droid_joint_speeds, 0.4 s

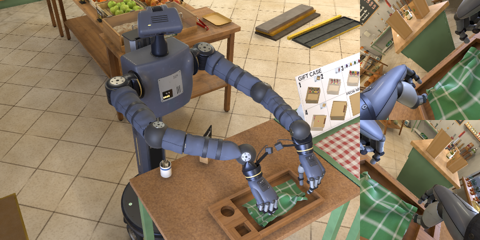R joints 91 10 -100 54 67 -58 55, 743 -56 83, 1 0 -100, 100 -2 1, 17, tips 15 25 124, 15 69 125, 6 43 74, -10 41 66, -21 39 59. L joints 76 15 -60 46 54 -62 12, 770 135 82, 1 0 -100, -97 26 -1, 17, tips 15 -24 124, 15 -69 125, 7 -43 74, -10 -40 66, -21 -39 59. Torso joints 651. Base. Camera 1248 -795 1169, -63 47 -62, 61 79 -3

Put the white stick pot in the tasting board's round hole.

[0.01, 0.01, 0.01, 0.02, 0.00, -0.01, 0.01, 0.82, 0.000, 0.000, 0.000, 0.000, 0.000, 0.000, 0.000, 0.000, 0.000, 0.000, 0.000, 0.000, 0.000, 0.000, 0.000, 0.00, 0.01, 0.00, 0.02, 0.00, -0.01, 0.01, 0.82, 0.000, 0.000, 0.000, 0.000, 0.000, 0.000, 0.000, 0.000, 0.000, 0.000, 0.000, 0.000, 0.000, 0.000, 0.000, 0.000, 0.000, 0.000, 0.000]
